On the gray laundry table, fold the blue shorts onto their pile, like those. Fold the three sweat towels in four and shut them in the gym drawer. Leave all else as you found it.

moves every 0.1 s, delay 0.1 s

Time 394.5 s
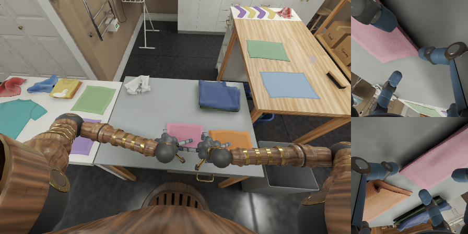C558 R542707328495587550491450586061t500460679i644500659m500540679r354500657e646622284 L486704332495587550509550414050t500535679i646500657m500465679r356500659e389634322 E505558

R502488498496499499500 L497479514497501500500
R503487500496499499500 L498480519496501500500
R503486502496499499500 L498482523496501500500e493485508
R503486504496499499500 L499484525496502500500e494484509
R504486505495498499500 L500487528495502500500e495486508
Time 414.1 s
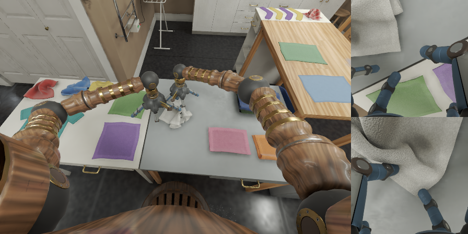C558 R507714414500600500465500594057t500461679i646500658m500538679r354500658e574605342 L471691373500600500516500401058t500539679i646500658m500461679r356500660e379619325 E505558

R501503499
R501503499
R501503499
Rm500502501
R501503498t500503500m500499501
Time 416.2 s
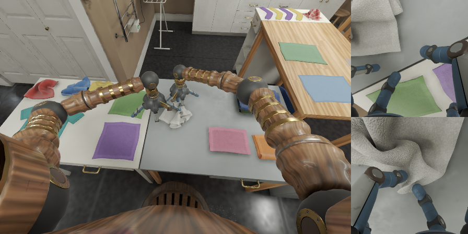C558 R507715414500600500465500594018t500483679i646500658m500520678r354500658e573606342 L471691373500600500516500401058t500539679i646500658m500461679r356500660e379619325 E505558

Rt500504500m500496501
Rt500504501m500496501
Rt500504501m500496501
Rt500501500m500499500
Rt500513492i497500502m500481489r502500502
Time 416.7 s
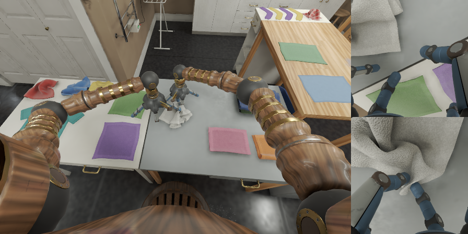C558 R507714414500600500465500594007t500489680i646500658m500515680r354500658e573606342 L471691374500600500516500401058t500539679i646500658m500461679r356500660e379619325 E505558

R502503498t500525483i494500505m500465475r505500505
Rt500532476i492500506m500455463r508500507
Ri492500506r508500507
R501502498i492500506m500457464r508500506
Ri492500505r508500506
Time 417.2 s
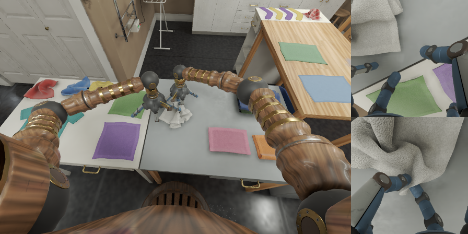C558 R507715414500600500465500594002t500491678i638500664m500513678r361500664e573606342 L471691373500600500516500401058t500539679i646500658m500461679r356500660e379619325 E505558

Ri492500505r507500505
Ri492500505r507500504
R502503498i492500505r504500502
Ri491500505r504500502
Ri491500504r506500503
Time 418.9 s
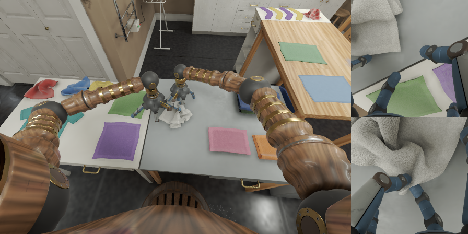C558 R509713413500600500462500593002t500491678i615500677m500513678r385500677e575605342 L471691373500600500516500401058t500539679i646500658m500461679r356500660e379619325 E505558

R513488496500494501500
R516491495500494501500
R518493495500494500500
R518494494499493500500
R517496494499494500500e511496499
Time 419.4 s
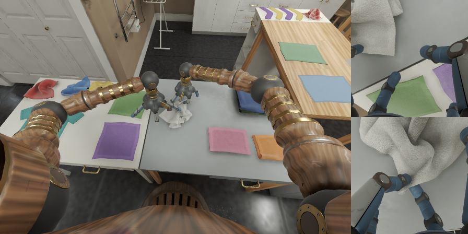C558 R516709412500600501452499588002t500491678i615500677m499513678r385500677e585603341 L471691373500600500516500401058t500539679i646500658m500461679r356500660e379619325 E505558

R516497494500495500500
R514498494500495500500
R511499494499496500500
hold
R502499498
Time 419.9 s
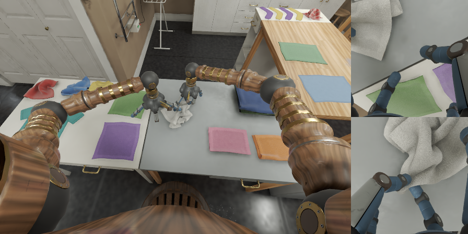C558 R523708409499600500444500583001t500491678i615500677m499512678r385500677e593601339 L471691373500600500516500401058t500539679i646500658m500461679r356500660e378619325 E505558

hold
hold
R501498499500503501500 L502499503
R501497499499506502500 L503499507
R502497499498508502500 L504500510
R502498499497509503500 L504500512
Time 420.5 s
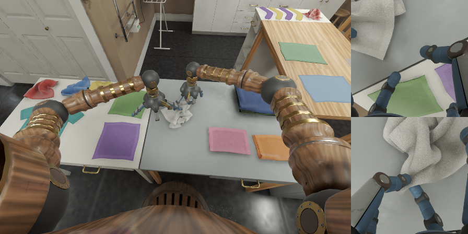C558 R524707409498600499449500586001t500491678i615500677m499512678r385500677e594602339 L471691376500600500516500401058t500539679i646500658m500461679r356500660e380619326 E505558

R502497499497510503500 L505500513
R502496500498511503500 L506501513
R502496500498511504500e501502499 L507502513
R502496499497512504500 L509503514
R503496499497513504500 L510505513501499499500
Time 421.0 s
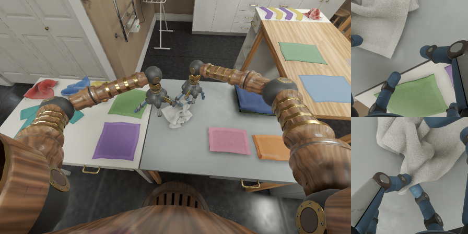C558 R524706409491599495468502595001t500491678i615500677m500512678r385500677e596603338 L474692383499600499516499401058t500539679i646500658m500461679r356500660e384619330 E505558

R502496499497513505500 L511508511e514500509
R502496499496513505500 L511510509501498500500
R502496499496512504500 L512512507
R502496499498507502500 L511514505501499500500
R502495499 L510514504501499500500
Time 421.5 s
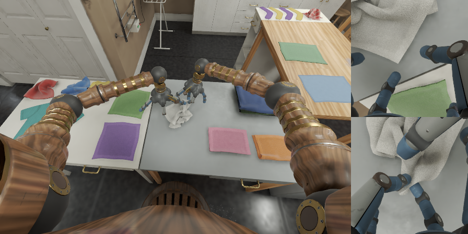C558 R525704409481598491491507599001t500491678i615500677m501512678r385500677e599606335 L481699389500600500518500402058t500539679i646500658m500461679r356500660e393620334 E505558

R501495499 L509514502500498500500
R501495499 L508515501
R501496498 L505515500501499500500
R501496499500501500500 L502515499501499500500
R501496499 L501514499e505504500
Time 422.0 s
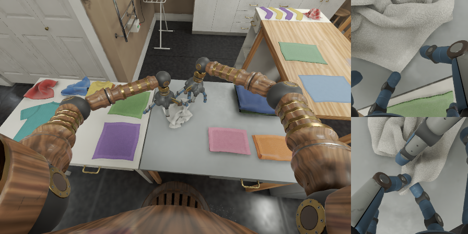C558 R525702409481598491491507599001t500491678i615500677m501512678r385500677e600605335 L484707391500600500521500402058t500539679i646500658m500461679r356500660e397624334 E505558

R501496499 L501512499e505502501
R501497499 L501510499
L501509499
R501498498 L501505499
hold
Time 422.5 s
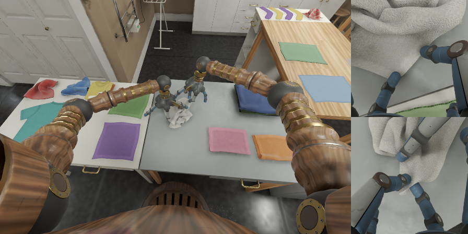C558 R525701409481598491492507599001t500491678i615500677m501512678r385500677e601605335 L484714391500600500521500402058t500539679i646500657m500461679r356500660e399626333 E505558

hold
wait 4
R500499499 L501500499
hold
hold
hold
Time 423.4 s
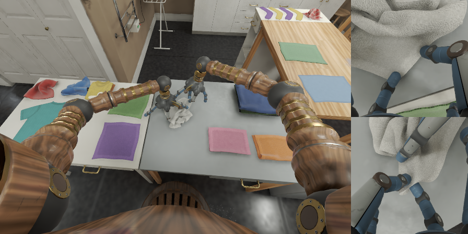C558 R525701409481598491492507599001t500491678i615500677m501512678r385500677e601605335 L485714391500600500521500402058t500539679i646500657m500461679r356500660e399626333 E505558

hold
L500500499
L500501499
Li499501501
hold
L500500499
Li499500501
L500501499
Lt500495500m500505500r498500498
hold
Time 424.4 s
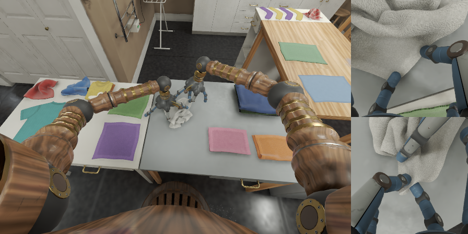C558 R525701409481598491492507599001t500491678i615500677m501512678r385500677e601605335 L485714391500600500521500402057t500539679i646500657m500462679r356500660e399627333 E505558

Lt500495500m500505500
Lt500495500m500505500
L500501498t500495500m500505500
Lt500495500m500505500
L500501499500500500500t500495500m500505500
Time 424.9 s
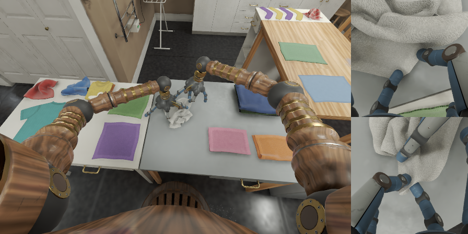C558 R525701409481598491492507599001t500491678i615500677m501512678r385500677e601605335 L485714391500600500521500402041t500530679i646500657m500469679r357500661e399627333 E505558

L500501499t500495500m500505500
Lt500495500m500505500
Lt500495500m500505500
Lt500495500m500505500
Lt500495500m500505500
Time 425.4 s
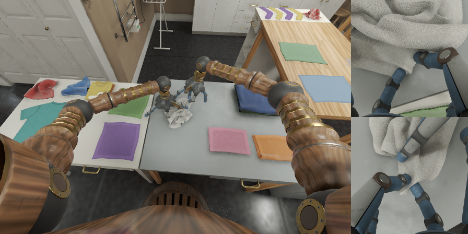C558 R525701409481598491492507599001t500491678i615500677m501512678r385500677e601605335 L485715391500600500521500402024t500522679i646500657m500477679r357500661e399627333 E505558

Lt500495500m500505500
Lt500495500m500504500
Lt500495500m500504500
Lt500495500m500504500
Lt500495500m500504500
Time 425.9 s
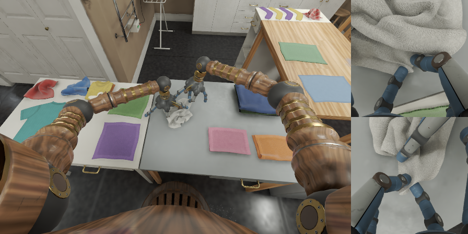C558 R525701409481598491492507599001t500491678i615500677m501512678r385500677e601605335 L485715391501600500521500402012t500515679i646500657m500483679r357500661e399627333 E505558

Lt500495500m500505500
L500500499t500495500m500505500
Lm500501499
Lt500486492i497500503m500520489r499500499
Lt500475482i493500506m500536474r502500502
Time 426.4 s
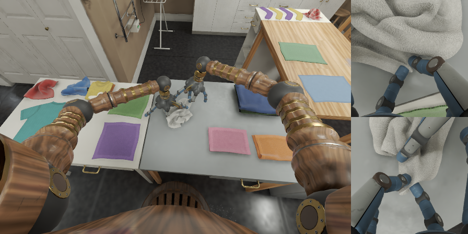C558 R525701409481598491492507599001t500491678i615500677m501512678r385500677e601605335 L485714391500600500521500402005t500509680i646500658m500485680r357500661e399627333 E505558

Lt500468475i493500506m500547461r506500505
L500501498i492500506r508500506
Li492500506r508500506
Li492500506r507500505
Li492500505r507500504
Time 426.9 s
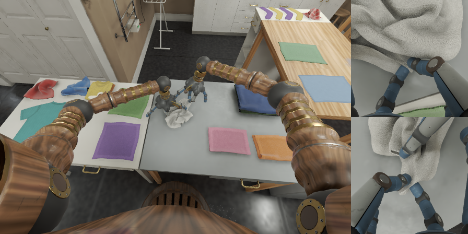C558 R525701409481598491492507599001t500491678i615500677m501512678r385500677e601605335 L485714391500600501521500402001t500507678i635500666m500486679r367500668e399627333 E505558

L500502498i492500505r506500504
Li492500505r505500503
L500501498i492500505r506500503
Li492500505r503500502
Li493500504r503500502
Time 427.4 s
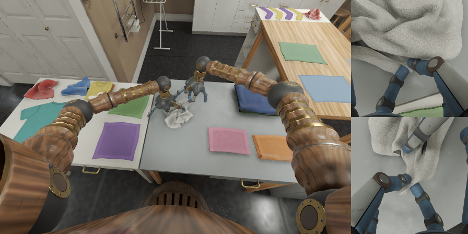C558 R525701409481598491492507599001t500491678i615500677m501512678r385500677e601605335 L485714391500600501521501402001t500507678i625500673m500486679r376500674e399627333 E505558

Lr503500501
Li497500501r501500500
Lr501500500
Li497500501r503500501
Li495500502
Lr504500502
L500502498r503500501
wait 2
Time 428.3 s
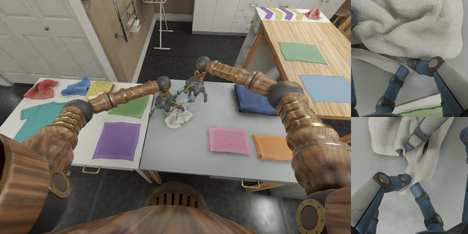C558 R525701409481598491492507599001t500491678i615500677m501512678r385500677e601605335 L485714391501600501521501402001t500507678i618500676m500486679r384500677e399627333 E505558

R502494497501501500500 L500495499500501500500
R503489495502501499500e507493500 L500488499501502500500
R504485494503502499500e511490499 L500482499502502501500
R504484493503502499500 L500479499502502501500
R505483494503502499500 L500478500502503500500
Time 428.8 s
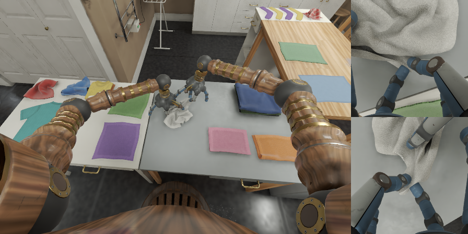C558 R527696407482598495494504600001t500491678i615500677m501512678r385500677e605602334 L485709391500600503519503402001t500507678i617500677m500486679r384500677e397625333 E505558

R504482495502503498500 L499477502503504500500
R505481496503503498500 L499475503503503500500e495487506
R504479496503503499500 L500474503503503500500
R504478496503503498500 L500473503503504500500
R504477497503503498500e506486501 L500472503503504500500
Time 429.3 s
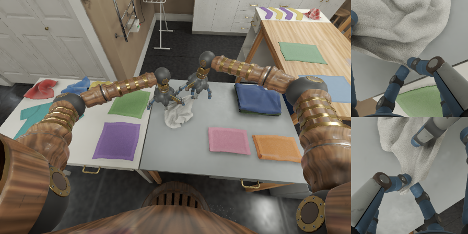C558 R529686406485599502500498600001t500492678i615500677m501513678r385500677e613597332 L484696393501600509512508401001t500507678i616500677m499486679r384500677e394619335 E505558

R503476499504503498500e506485501 L500471504503504500500
R503475500504504498500e505486501 L500470505503504500500
R503475501504504498500e503486502 L500470506503505500500
R503474502504503498500 L500469507504505500500
R503473502504503498500 L500469508504504500500e497483507
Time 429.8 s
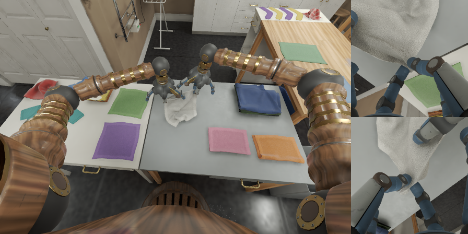C558 R531672407490599511506489599001t500492678i615500677m501513678r385500677e618587332 L484678397502599515503515401001t500507678i616500677m499486679r384500677e390610338 E505558

R503474503504504498500 L500468510504504500500e498482508
R503473504504504498500 L501468511504505500500e500483508
R503473504504504498500 L501469512504505500500e500483507
R503473505504504497500 L501469512503505499500e500483507
R502473506504504497500 L501469513504505499500e501483507
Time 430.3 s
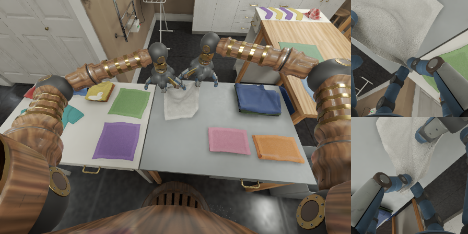C558 R533659409495598519513482598001t500492678i615500677m501513678r385500677e619580333 L484663403504598522495522403001t500507678i616500677m499486679r384500677e389602341 E505558

R501473507504504498500 L500470514504505500500e502483507
R502474507505504498500 L501471515504505500500e503484507
R503476507505503498500 L501472516504504500500e503484507
R503476508504503498500 L501473516504504500500
R502476510504504498500 L501474517504504500500
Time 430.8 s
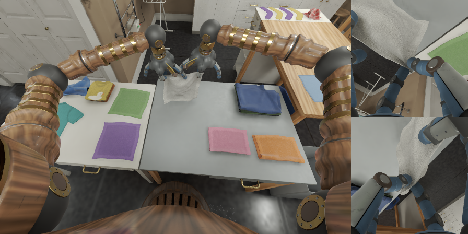C558 R534645414501596527519474595001t500492678i615500677m501513678r385500677e619571334 L485647412506596528487529405001t500507678i616500677m499486679r384500677e388592344 E505558

R501478511504504498500e492487505 L501477518504504500500
R501481511504503497500e492487505 L501479520504504500500
R502482513504503497500e491490505 L502480520504504499500
R502484514504503498500e489493506 L502483519504504499500
R502485515504503499500e489493506 L501484520504504500500
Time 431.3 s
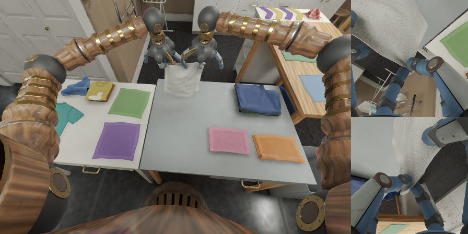C558 R536634422507594533523466591001t500492678i615500677m502513678r385500677e616564336 L486635423510594534479535409001t500507678i616500677m498486679r384500677e390586347 E505558

R502488514504503499500 L501487519503504500500
R502489513504503498500 L502487518503503500500
R502491513503503498500 L502490517503503500500
R502491512503502499500m498456463 L502491517503503500500e507493504
R502492511503502499500 L501492515503502500500
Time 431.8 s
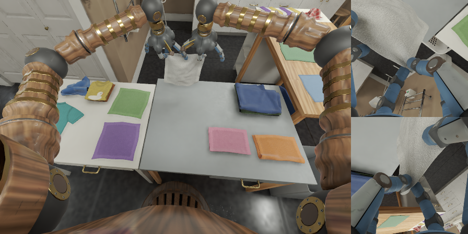C558 R537627431511591539528460587001t500492678i615500677m502513679r385500677e611559338 L487628435512592538473540412001t500507678i616500677m498486680r384500677e394580350 E505558

R501493510503502499500 L501493512503502500500
R501496505 L501496507
hold
hold
R500499498
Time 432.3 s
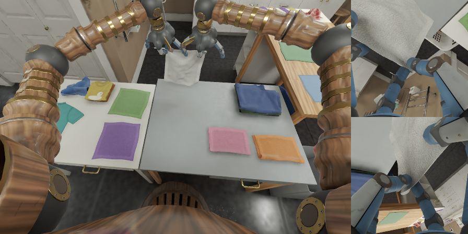C558 R537626434513590541529457586001t500493677i615500677m502513679r385500677e609559339 L487627439513591540471542414001t500507678i616500677m498486680r384500677e395579350 E505558

hold
R500499499
hold
hold
hold
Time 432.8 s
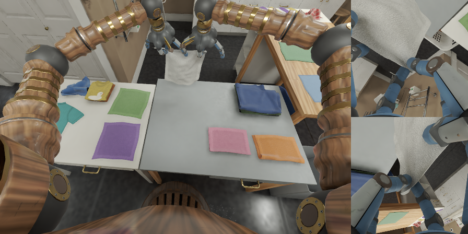C558 R537626434513590541529457586001t500493677i615500677m502513679r385500677e609559339 L487627439513591540471542414001t500507678i616500677m498486680r384500677e395579350 E505558

hold
hold
hold
hold
hold
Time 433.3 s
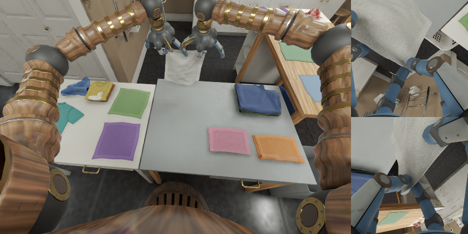C558 R537626434513590541529457586001t500493677i615500677m502513679r385500677e609559339 L487627439513591540471542414001t500507678i616500677m498486680r384500677e395579350 E505558

hold
hold
hold
hold
hold
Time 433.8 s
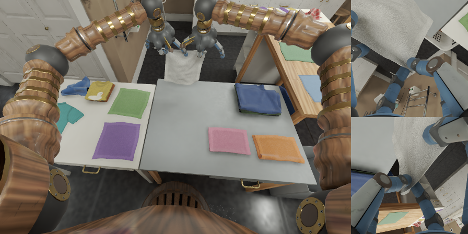C558 R537626434513590541529457586001t500493677i615500677m502513679r385500677e609559339 L487627439513591540471542414001t500507678i616500677m498486680r384500677e395579350 E505558

hold
hold
hold
hold
hold
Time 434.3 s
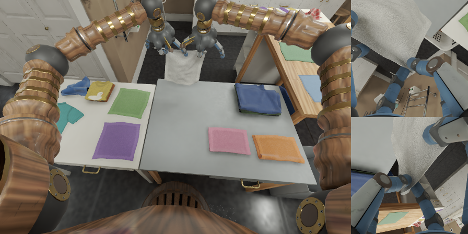C558 R537626434513590541529457586001t500493677i615500677m502513679r385500677e609559339 L487627439513591540471542414001t500507678i616500677m498486680r384500677e395579350 E505558

hold
hold
hold
hold
hold
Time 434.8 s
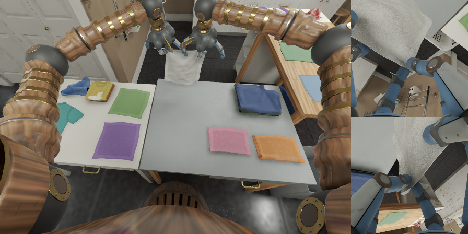C558 R537626434513590541529457586001t500493677i615500677m502513679r385500677e609559339 L487627439513591540471542414001t500507678i616500677m498486680r384500677e395579350 E505558

hold
R501503503 L500503503
R502507507501500499500 L501507507501500499500
R502509509 L501509508502500499500
R501510509502500499500e493505503 L501510508
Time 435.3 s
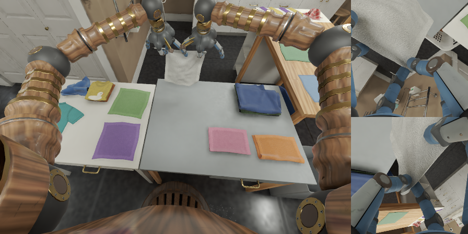C558 R538628436514590541528457585001t500493677i615500677m502513679r385500677e608560340 L487629442513590540471543414001t500507678i616500677m498486680r384500677e395581350 E505558

R501511507 L500511508502500500500
R502512507502500500500 L500512507502500499500
R502514506502500500500 L501514505502500499500
R501516504502500499500 L501516503502500499500e502508499
R501517500502500499500 L500517499503500499500e500510498
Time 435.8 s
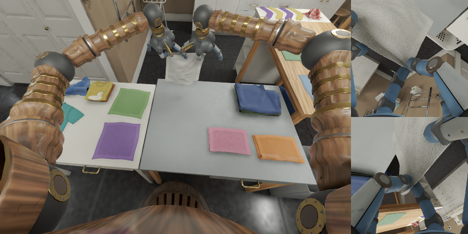C558 R538637441515589544528454584001t500493677i615500677m502513679r385500677e606565341 L488638446515589543472546416001t500507678i616500677m498486680r384500677e397586350 E505558

R500518496503500500500 L498517495503500500500
R499518491503500500500 L500516489
R500516487502500499500e500509500 L500514485502500499500
R500512483502500499500e504504498 L498511481503500499500
R498509479502500499500 L498509478503500499500
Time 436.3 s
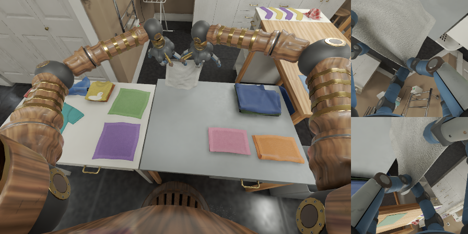C558 R538646438516587547527450582001t500493677i615500677m502513679r385500677e607569340 L487646442515587547472549417001t500507678i616500677m498485680r384500677e393592347 E505558

R498507477502500499500 L498507477502500499500
R498506476502500500500 L498506477502501499500e490509491
R499508475502500500500 L498507476502501499500e488508490
R498507475502500499500 L499506475502500499500
R498507474502500499500 L498507474502500499500
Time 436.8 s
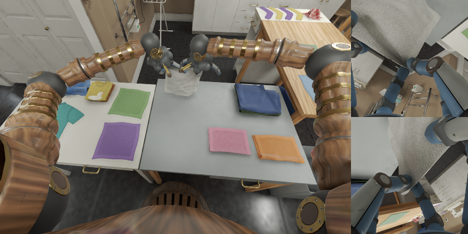C558 R537650424517584552527446580001t500493677i615500677m502513679r385500677e614571337 L486650429518584551473554420001t500506678i616500677m498485680r384500677e384599339 E505558

R498507474502501499500e503505498 L498508474502500499500
R498510475502501499500e503505498 L498510475502500499500
R498512475502500499500e502508498 L498512476502500500500
R498515476502500499500e502510498 L498515477502500500500
R498516477e500510499 L499516478502500499500
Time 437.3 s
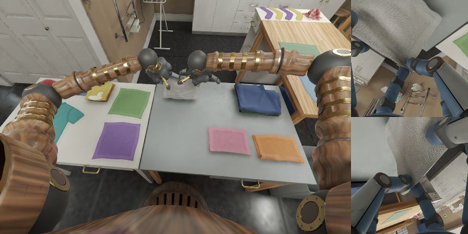C558 R536656412519582555526442577001t500493677i615500677m502513679r385500677e616574335 L485656417519582555474558423001t500506678i616500677m498485680r384500677e379605333 E505558

R498517478 L499518478
R499517478 L498517478e495512489
R499518478 L498517478e496510490
R498518478 L499517478e496512489
R498518478 L498518478e497513488
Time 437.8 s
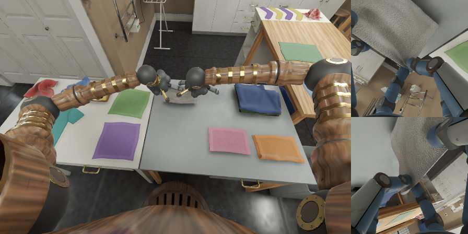C558 R534666400519581555526442577001t500493677i615500677m502513679r385500677e617581334 L483667404519581556474559423001t500506678i616500677m498485680r384500677e374614325 E505558

R498518478 L498518478e497513488
R498518478 L498519479e497512488
R499519478 L499519479
R499518479 L499518479
R499519479 L499518479
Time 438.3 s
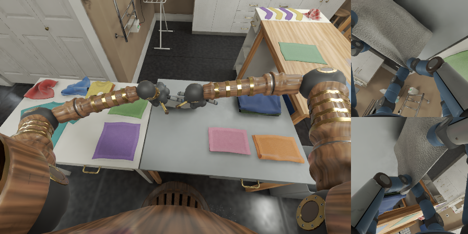C558 R533677388519581555526442577001t500493677i615500677m502513679r385500677e618589332 L482678393519581556474559423001t500506678i616500677m498485680r384500677e372622317 E505558

R498518480e497511499 L499517479
R498518479 L498517480
R498517480 L499517480e498508489
R499517480 L499517480e498507490
R499517480 L498517480
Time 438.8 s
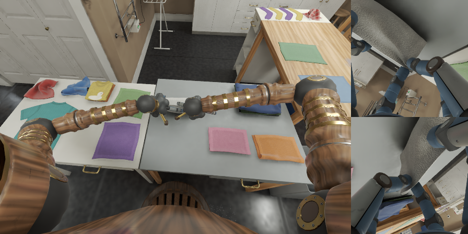C558 R532687378519581555526442577001t500493677i615500677m502513679r385500677e617596331 L482687383519581556474559423001t500506678i616500677m498485680r384500677e370628309 E505558

R499516480 L498516480
R499516480 L499515481
R499515481e496511498 L499515482
R499515482e495509499 L499516482
R498515483 L499515482
